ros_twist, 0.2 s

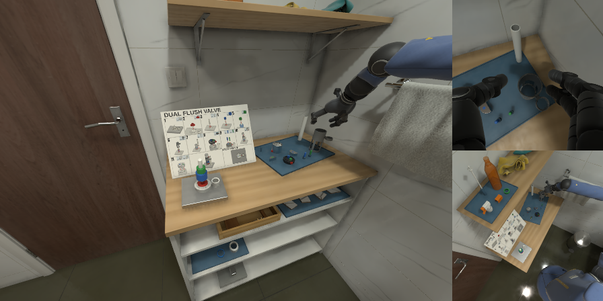R 1002 -261 183, 63 12 -77, 18 -98 0, 70, tips 0 -47 176, 15 45 178, -15 45 178. Base. Head 16 31. Camera 143 19 460, 83 24 -51, 27 -96 -1

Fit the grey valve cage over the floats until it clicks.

twist: {linear: {x: 0.010, y: -0.009, z: -0.003}, angular: {x: 0.00, y: 0.03, z: -0.03}}
gripper: {position: 0.070}
thumb: {thumb_x: 0.000, thumb_y: 0.000, thumb_z: 0.000}
index: {index_x: 0.000, index_y: 0.000, index_z: 0.000}
middle: {middle_x: 0.000, middle_y: 0.000, middle_z: 0.000}
cmd_vel: {linear: {x: 0.000, y: 0.000}, angular: {z: 0.00}}
head: {pan: 0.00, tilt: 0.00}
